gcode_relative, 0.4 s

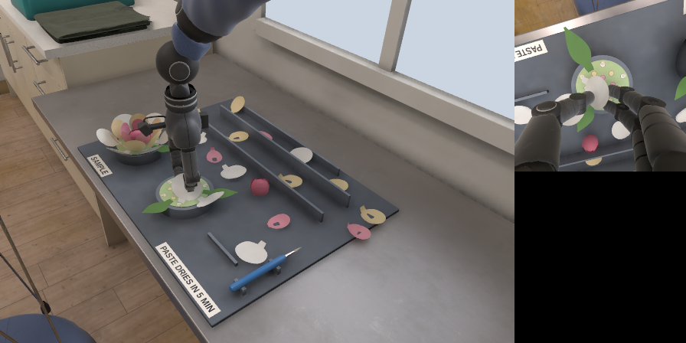R 412 -402 77, 3 3 -100, 63 77 5, 16, tips 0 -21 176, 15 19 178, -15 16 178. Base. Camera -132 -900 634, 69 41 -60, 53 -85 3

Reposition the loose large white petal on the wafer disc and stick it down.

G91 G1 X0.0 Y0.0 Z0.0 A0.0 B0.0 C0.0 S3.0
M100 (thumb) 0.0 4.7 0.1
M100 (index) 0.0 -5.4 0.2
M100 (middle) 0.0 -4.8 0.4
